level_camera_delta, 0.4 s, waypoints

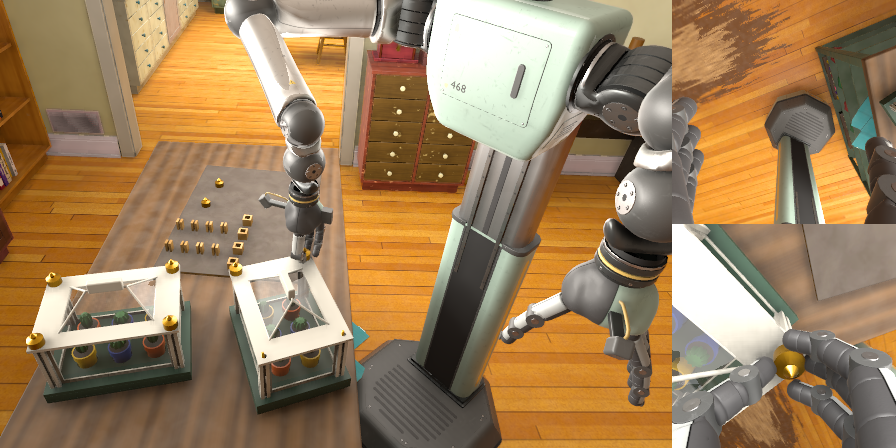R -24 679 769, 2 100 7, 25 -7 96, 20, tips 0 -15 143, 23 8 143, 0 22 147, -23 9 143. L 321 470 364, 1 100 0, -91 0 41, 126, tips 0 76 145, 23 -74 147, 0 -74 147, -23 -74 147. Base. Camera 847, 4 61 79, 100 -6 0

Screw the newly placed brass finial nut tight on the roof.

R497500503500600500486t500512495i500500500m500482494r500500500 L500500501 B500500500
